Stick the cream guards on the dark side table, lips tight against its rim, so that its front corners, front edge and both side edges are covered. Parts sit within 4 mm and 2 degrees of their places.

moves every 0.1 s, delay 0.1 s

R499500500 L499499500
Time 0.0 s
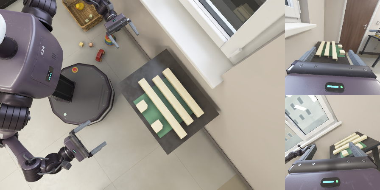C581 R449727245581507558550544425110e333750241 L479747357558507419418498442110e363732427

R499497500 L499497500
R499490500e500491500 L499490500e500491500
R499482500e500482500 L499482500e500482500
R499477500e500479499 L499476500e500478500
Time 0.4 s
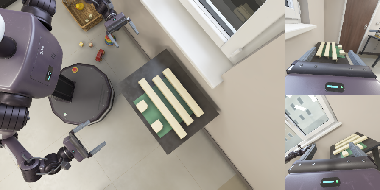C581 R449723245581507558550544425110e333746241 L479742357558507419418498442110e363728427

R499475500e501480498 L499475500e500480500
R499477500e501480499 L499478500e500480500
R499480499e500480500 L499480500e500480500
R499481499e500480501 L499481500e500480500
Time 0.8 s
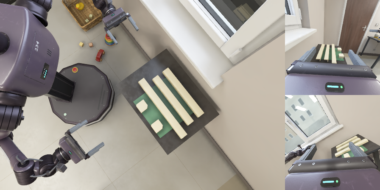C581 R449712245581507558550544425110e333737240 L479732357558507419419498442110e363719427

R499486500e498480503 L499486499e501481500
Re498488503 L499494500
hold
hold
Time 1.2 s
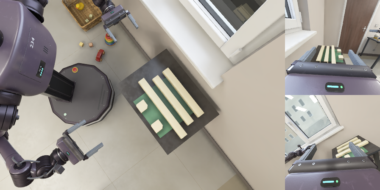C581 R449709245581507558549544425110e333732241 L478729357558507419418498442110e363714427

hold
hold
B500499501
B500495507
B500488517
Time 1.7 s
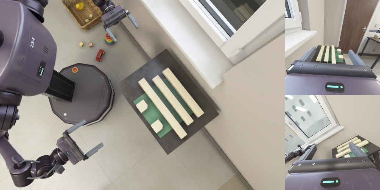C581 R449709246581507558550544425110e333732240 L478729358558507419419498442110e362714426

B501479529
B502471540
B502464550
L500499497 B503459558
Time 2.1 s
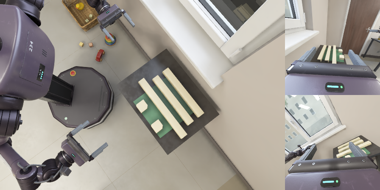C581 R455709244575507566557544430110e342732225 L473729359566507425425498434110e348714413

B504454564
B504451570
B504448574
B505446576
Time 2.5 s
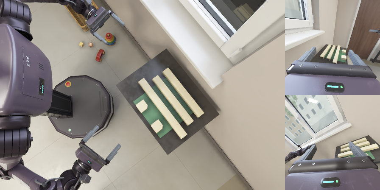C581 R467709243560507580570544444110e362732200 L462729358580507440440498420110e328714385

B505446576
B505448575
B505450572
B504453566
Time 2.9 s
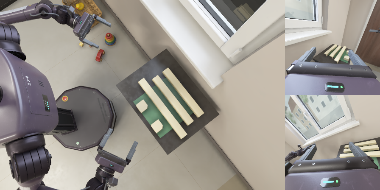C581 R482709244540507592581544462110e389732178 L449729355592507460460498408110e313714351

B503458559
B502464551
B502470542
B501477532
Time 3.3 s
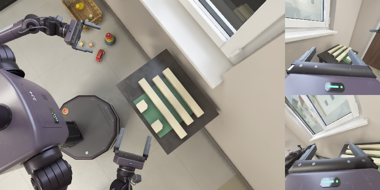C581 R493709247523507597587544476110e410732167 L441729351597507477477498403110e308714325

B500486521
B500494509
hold
hold
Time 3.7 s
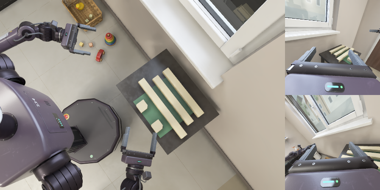C581 R496709248518507598588544481110e416732165 L439729349598507482482498402110e307714319

hold
hold
hold
R501506499498501500466 L505504492501502501466
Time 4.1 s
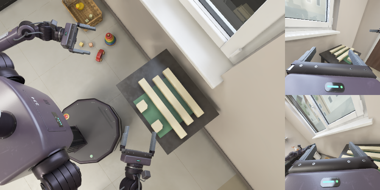C581 R495709249518507598588544481110e416732165 L439729350598507482482498402110e307714319

R503514500496503499500 L511511485502504503500
R505522501494505499500 L519517478503507505500
R507529501492507499500 L525522471504509507500
R509535501490508499500 L528526466505510508500
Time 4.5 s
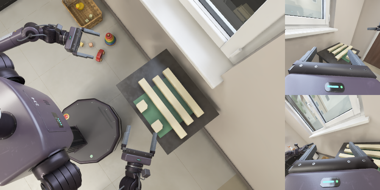C581 R497717249523514596587541473100e412731165 L445735342596513474474500403090e312715328

R510538500489509499500 L528527464505511508500
R510539500489509499500 L528527464505511508500e532515527
R510539500489509499500 L529527464505511508500e537521521
R510539500489509499500 L529527464506512508500e542523516
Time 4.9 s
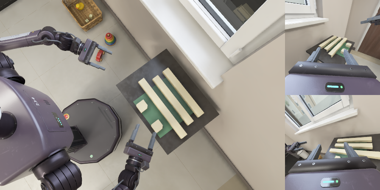C581 R502734250536529589583534455076e408732167 L458747326588527461459503409076e326722340

R510540500489509498500 L529527464506512508500
R509539500489509498500 L528527464505511508500
R509539499489509499500e489506518 L528527464505511508500
R509538499489509499500e489507520 L528526464505511508500
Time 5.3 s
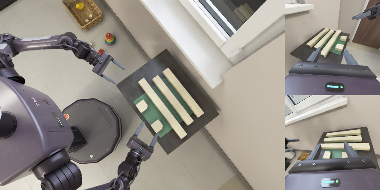C581 R507752250548542577576523439076e403733174 L471760310576540449443505418076e346732343

R510538500489509498500e489506520 L528526465505511508500
R509538499489509498500e490505521 L528526465505511508500
R508537499489509499500e494503514 L528526465505511508500
R508533499490508499500e500502504 L525524468505511507500
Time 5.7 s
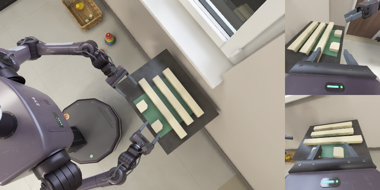C581 R511769250559553561567510427076e399735182 L484772295561553441429503430076e371737341

R506527499492507499500e504501498 L522521471504509506500
R504519499494505499500e505501497 L517516478503507505500
R502512499496503499500e505501498 L511510486503504503500
R500506500e504501499 L504504494502502501500
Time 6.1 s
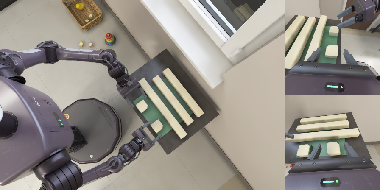C581 R514780250564558550561501420076e400735181 L493781283548561437420500439076e387736337

R499500500
hold
hold
hold
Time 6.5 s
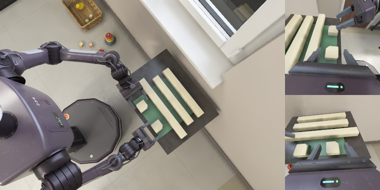C581 R514781250565558549560500420076e400735180 L494781283547562437420500440076e388736337

L499500500
hold
L498500500
R498499500
hold
R499499500
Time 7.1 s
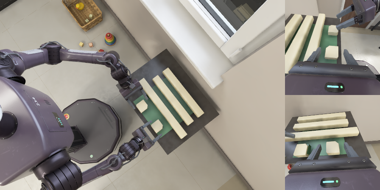C581 R514781250565558549560500420076e400735180 L494782283547562437420500440076e387736337

L499499500
R502501502e507503499 L501501497
R507506507e516506495 L505506492499500501500
R509511508499500500500e522506492 L507510490
R508513506e522503489 L506512492
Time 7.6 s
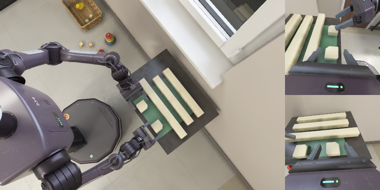C581 R516783252565559549560500420076e406737178 L495783280547562437420499440076e390737335

R503513503e517501490 L503513496
R500511501e512500493 L500512498
R499508501e508500496 L499508500e501498502
Re504501499
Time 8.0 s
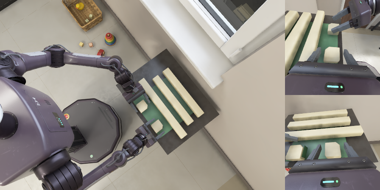C581 R518789253565559548560500420076e411737174 L497789279546562437420499440076e391737334

hold
hold
R498499499500500500465 L498499500500500500465
hold
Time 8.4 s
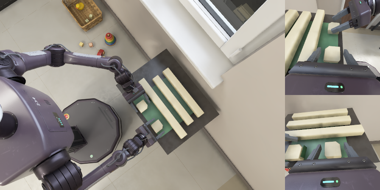C581 R518789253565559548560500420076e411737174 L497789279547562437420499440076e391737335

L499500500
hold
hold
hold
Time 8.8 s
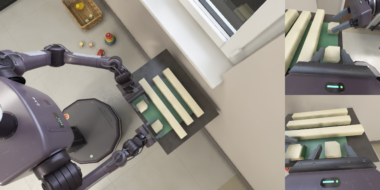C581 R518789253565559548560500420058e411737174 L497790279546562437420499440055e391737335

hold
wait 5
L499498500
hold
hold
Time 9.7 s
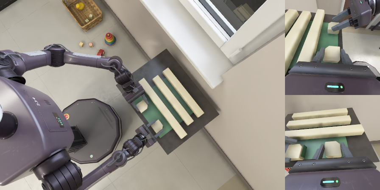C581 R518789253565559548560500420055e411737174 L497789279546562437420499440055e391737335

hold
R504499504e509503500 L501499502
R508499507e516504500 L504499504
R510499508e517504500 L506499504
R511499508e517504500 L506499505
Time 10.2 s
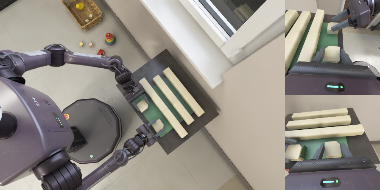C581 R520789255565559548560500420055e416738174 L498789280546562437420499440055e393736335

R509497508e517504499 L505499505
R507493507e516501497 L505498504
R504483505e518496488 L505499504
R501476501500498500500e522489478 L505498505
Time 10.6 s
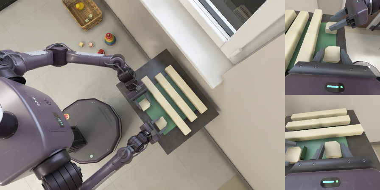C581 R524788258565559548560500420055e423738171 L501789282546562436420499440055e396734335

R499479498500492500500e522486476 L503497505
R499486494500486500500 L502494504
R501494487501483500500 L499490504
R503499482500482500500 L494488506
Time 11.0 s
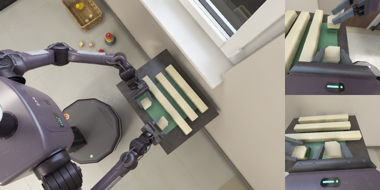C581 R525780256557559557571500430055e432731160 L503788283546562436420499440055e397733336

R504501480500482500500 L487491508
R504501480500482500500 L481496510
R503500480500483500500 L476499514
R503500480500483500500 L473499516
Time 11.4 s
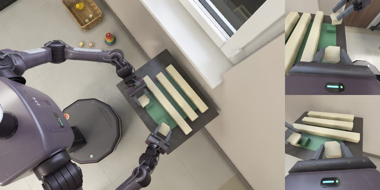C581 R527781247539559571588500452055e442722152 L497785288547562437420499440055e389734340

R503501479500482500500e526485493 L472500515
R504501479500482500500 L472500515
R503501479500482500500 L472500516
R503500480500482499500 L473500516e475498506
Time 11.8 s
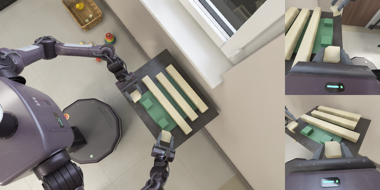C581 R529781238518559579597500477055e454714149 L485785295547562437420499440055e377734345

R502501480500483499500 L472500516
R502501479500483500500 L472500516
R502501479500483500500e539474508 L473500516
R503500479499483500500 L474500515
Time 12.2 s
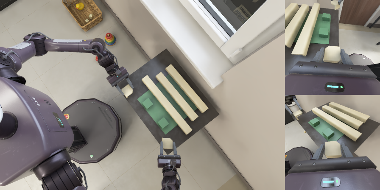C581 R530782228497558581600500504055e470704151 L473785302547562437420499440055e366732348

R502500485499487500500e530485515 L480500511
R500500491500491500500e522487512 L487500507
R499501492500493500500e518488510 L490500505
R499501494500494500500e517486509 L490499506
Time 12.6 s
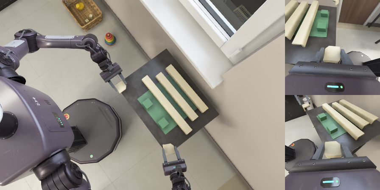C581 R531783222482559579598500522055e480698156 L466785306547562437420499440055e360730350

R499500493500493500500e517485511 L490499506
R498501492499493500500e516488512 L491501505
R498504494499493500500e515491514 L493503504
R498505495500493500500e515494516 L494504503
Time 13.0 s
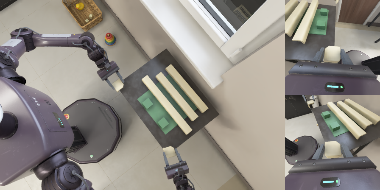C581 R532784219474559577595500532055e487692160 L462786309547562437420499440055e356728351

R498505495500493500500e514495516 L494505503
R498505496499493500500e514496517 L494505503
R498510497499490500500e517500525 L496508502
R497516499500485500500e520508538 L498512501
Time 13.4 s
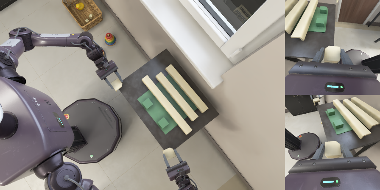C581 R532786217466559574591500542055e494690168 L460788310547562437420499440055e355728351

R497517500500485499500e517512537 L500512500
R497514500499489499500e510512528 L501509501
R497508499499493500500e505508517 L500505500
R497502499e502503507
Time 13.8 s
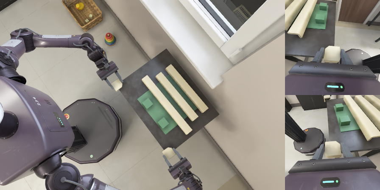C581 R531793217453559565581500559055e499694180 L461793310546562436420499440055e357730350

Re500502503
hold
hold
hold
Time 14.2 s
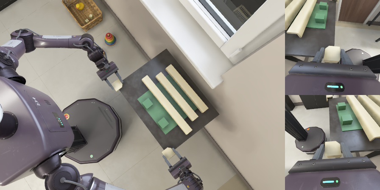C581 R531793216452559565580500560055e499694180 L461793310547562437420499440055e357729350

hold
R498499500
R497499500
hold
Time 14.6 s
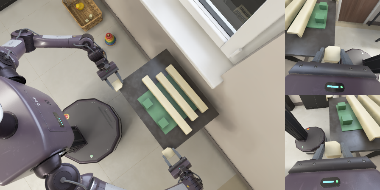C581 R531794216452559565580500560055e499694180 L461793310547562437420499440055e357729350

hold
R499499503 L501501500
R500501506 L504502500
R500502507 L506503500
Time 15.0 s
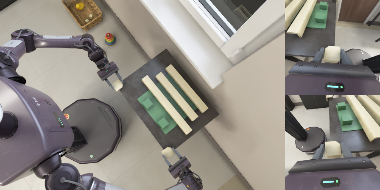C581 R531794218452559565580500560055e499695181 L462794310546562437420499440055e358730350

R500503508 L507504500
R500502508e500502502 L507503499
R499501507 L505502499e508500501
R499501505501500499500 L503501499e506497504
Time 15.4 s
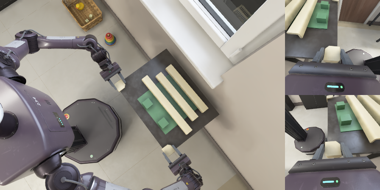C581 R531796220451559564580501560055e499695182 L464796310546562437420499440055e361731349

R499502504 L503502500e505497504
R499503504 L502504500e504498503
R499504504 L501504500e502498503
Le502499502
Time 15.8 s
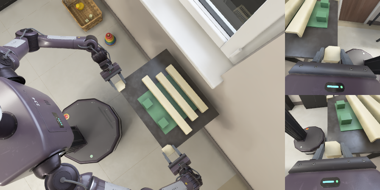C581 R531797220452559564580500560055e499697183 L464797310546562437420499440055e362729351

L501501500500500499500
hold
hold
R499501504501500500510 L502501500500500499510
hold
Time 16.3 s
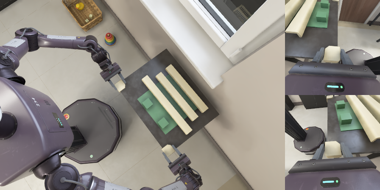C581 R531797220451559565580500560055e499698183 L464797310547561436420499440055e362729351

hold
hold
R499501504500500499500
hold
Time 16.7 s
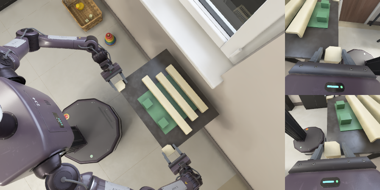C581 R532798221451559565580500560065e499698183 L466798310547561436420499440065e362729351

R498494498 L496496500
R498489496 L494491499
R492490492 L490491495
R484495488 L484495489
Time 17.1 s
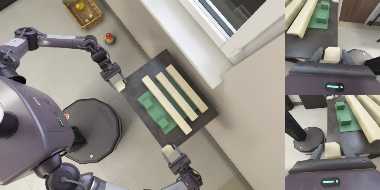C581 R530795219452559565580499560065e499694180 L463795309547561436420499440065e360728352

R483499488 L484500489
R490502493 L490503494
R496504498 L496504498500500500500
R499504501 L499504500
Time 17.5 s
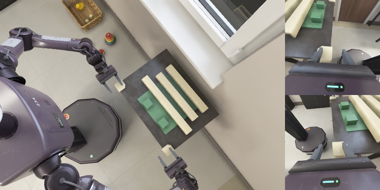C581 R526796216452559565580499560065e497693176 L459796306547561437420500440065e356728351

R499504501 L500504500
R498504500 L498506500
R498505499
L498506500
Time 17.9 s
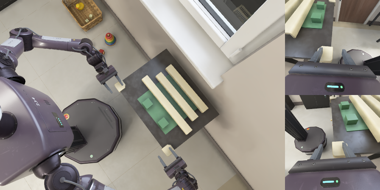C581 R526796216452558566580498560065e497694177 L459796306548560437420501440065e356728351

L498506501
hold
hold
R498496499 L497496500
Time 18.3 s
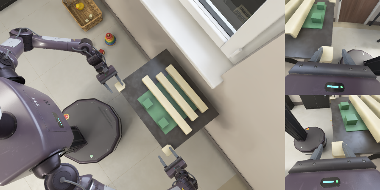C581 R526796216452558566580497560065e497694177 L459796306549560437420501440065e356728351

R498486499498500501497 L498486499500500503497
R502471505499500501500 L508471497
R505463509 L517465495500499500500
R511461518 L529468491
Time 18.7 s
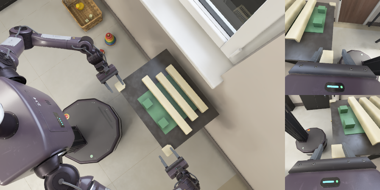C581 R528786218452559565580499560062e498685173 L463786305548561437420500440065e357727353

R517464526 L540472488499500499500
R521466530501499501500 L545475488
R522467531 L545477488
R521467530 L544476487500499499500
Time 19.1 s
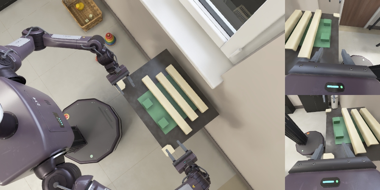C581 R537771230451558565580500560062e501678178 L483775299548560436420500440062e375729352

R520466530 L543476487
R520466530501500501500 L543476487e547496488
R520466531 L544476487499499499500
R520467531 L545476487
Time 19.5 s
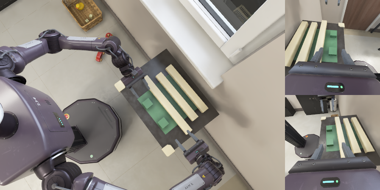C581 R547757244450557566580500560062e504674187 L503765293549559436421500439062e394727347

R520467531501500500500 L544476488
R519469529 L542477488
R517471526 L538479489500499499500
R511478519 L529483492
